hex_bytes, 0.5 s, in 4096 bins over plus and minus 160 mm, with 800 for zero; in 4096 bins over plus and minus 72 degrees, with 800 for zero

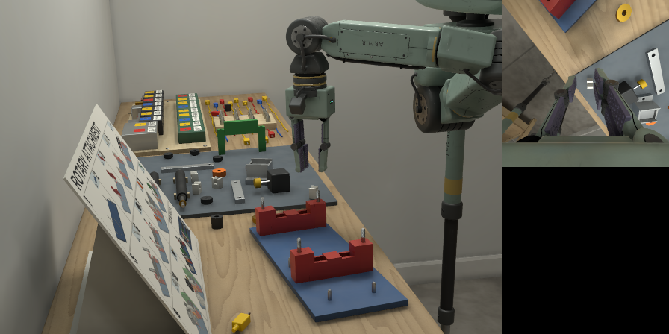R 102 386 1310, 0 100 -1, -91 1 42, 30. Base. Camera 483, -1 29 96, 100 5 0

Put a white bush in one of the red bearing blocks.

72B8619B87FA8047BDC04800800800
